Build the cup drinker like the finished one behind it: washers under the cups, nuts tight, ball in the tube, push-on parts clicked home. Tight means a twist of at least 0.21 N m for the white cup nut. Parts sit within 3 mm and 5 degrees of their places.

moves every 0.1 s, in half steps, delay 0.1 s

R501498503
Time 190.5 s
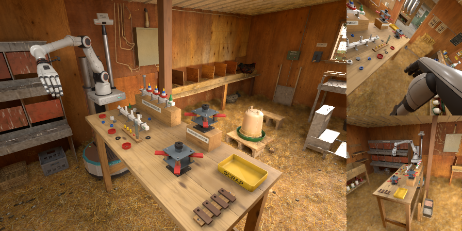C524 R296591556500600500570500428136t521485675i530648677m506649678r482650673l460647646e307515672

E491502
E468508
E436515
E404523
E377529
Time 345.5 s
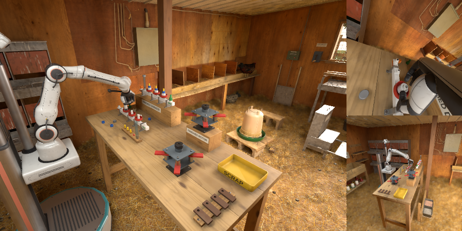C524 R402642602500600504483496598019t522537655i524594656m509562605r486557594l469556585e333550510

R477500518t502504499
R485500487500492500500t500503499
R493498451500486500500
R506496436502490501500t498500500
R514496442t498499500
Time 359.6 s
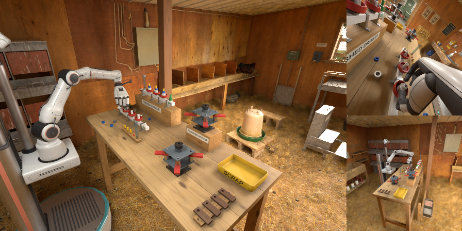C524 R403641600502600496544496410016t524540655i525593656m509562605r486557594l469556585e333563540

R502468511500494500500t499493500
R505488531500486500500
R510510556500476500500
R513524572500468500500
R514534581501466498500
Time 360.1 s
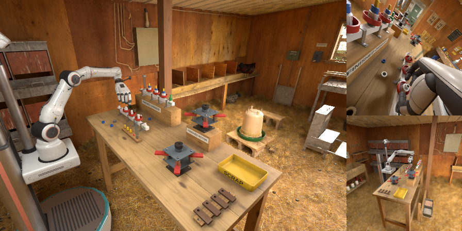C524 R405637609502600496556495417025t523534654i524599656m509562605r486557594l469556585e334565543

R514538581503466500500
R514544581503464500500
R515546576504466498500
R512546570504468498500
R510540556504474498500
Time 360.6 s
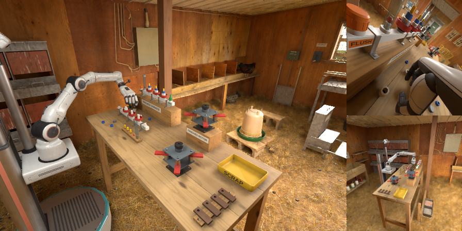C524 R409649631503600496579495439025t523534654i524599656m509562605r486557594l469556585e335577554

R506530536504484498500
R503520520504492501500
R501512508504496501500
R502506501
R498502499501498498500
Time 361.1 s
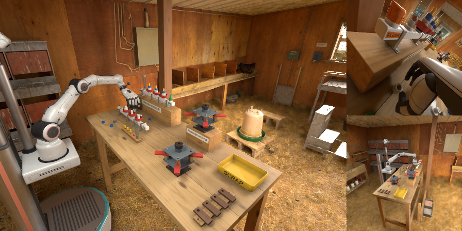C524 R410656639503600497586496449025t523534654i524599656m509562605r486557594l469556585e336582558

hold
hold
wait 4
R501496496
hold
hold
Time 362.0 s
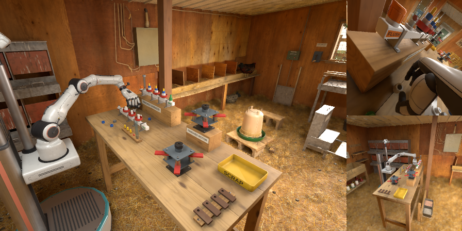C524 R410656639504600497586495449025t523534654i524599656m509562605r486557594l469556585e336582558

hold
R502512504t501505500i501495500
R505524511t501506499i500497499r500501499l501500499
R504528508t501504500i500499500r500501500l501500500
R502520501i500499500
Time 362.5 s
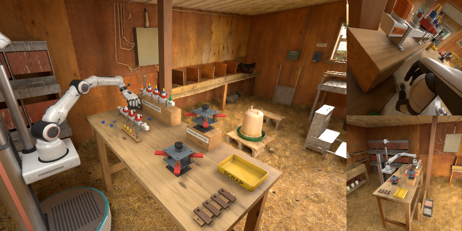C524 R411659640504600497586495449020t524538654i524596656m509562605r486557594l469556584e337584559

R500508497t500504499i501494499m500500497r500500497l500500498
Rt500499500i500498500m500500501r500499500l500500501
Rt500501500i500498500m500500501r501500500l501500500
Rt500500501i500499501r500500502l501500501
Rt500503501i500496501
Rt500504500i500495500
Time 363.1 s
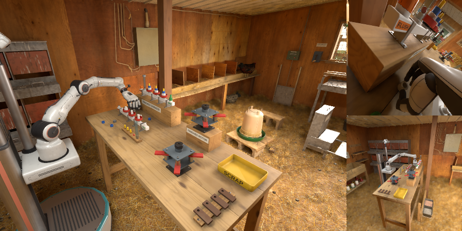C524 R411662640504600497586495449015t524540654i524593656m509561605r486557593l470556584e337585560

Rt500504500i501495500
Rt500500499i500498499
Rt500504498i501494497m500500497r500501497l500500498
Rt501509496i502491495m500499495r500500496l500500496
Rt501510496i502490495r500500496l501500496
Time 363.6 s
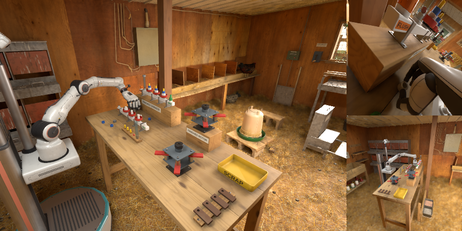C524 R411662640504600497586495449012t524542655i525590657m509561605r486557594l470556584e337585560

Rt501511496i502490496m500500495r500500496l501501496
Rm500500495r500500496l501501496
Rt501510497m500500496r500501496
Rm500500496r500501496l500501497
Rm500500496r500501496l500501497
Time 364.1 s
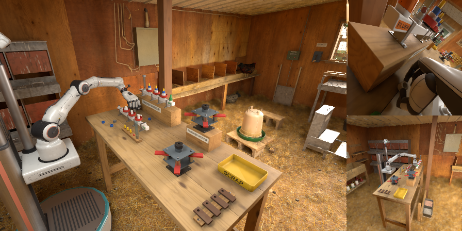C524 R411662640504600497586495449009t525544654i525588656m509561596r486557586l470557578e337585560

R500496497
R500480497i501490496m500501497r499501497l500501497
R500460497
R500434497m500502498r499502498l500501498
R501414496500496500500
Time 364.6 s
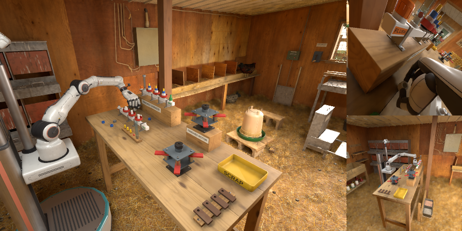C524 R411658640504600497586495449010t525544654i525588656m509562591r486558581l469559573e337584560

R502402487500486500500
R502400477500474500500m500501499r500502499
R504416466502462501500
R504438459500454500500
R504458456500448500500
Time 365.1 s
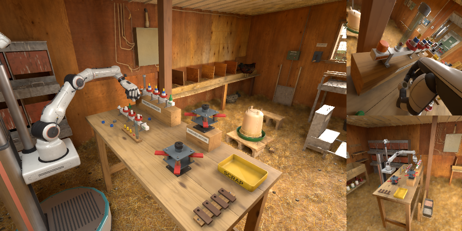C524 R412634636504600498594495466011t525544654i525588656m509564589r486561580l469559572e333571549

R503468453502444501500
R504476452502442501500
R507480449503440500500
R506484450503442500500
R506486450503442500500
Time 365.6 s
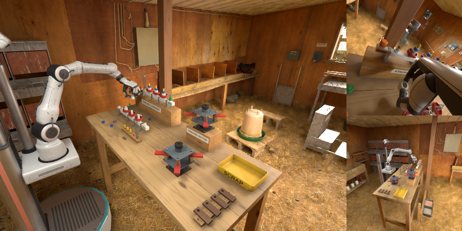C524 R413626626504600500599496514011t525544654i525588656m509564589r486561580l469559572e327553524

R505490455502446501500
R505492457502452501500
R506494460502454501500
R506494463502456501500
R505494465502458501500
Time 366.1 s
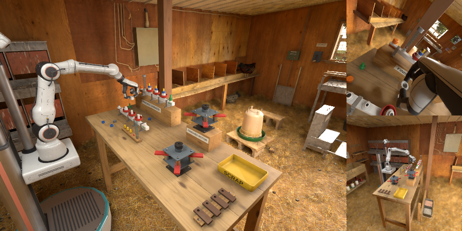C524 R415623613504600502576496565011t525544654i525588656m509564589r486561580l469559572e323547509

R505496465502458501500
R505498465500458503500
R506498463500456503500
R506496463500454503500
R506496460500450503500
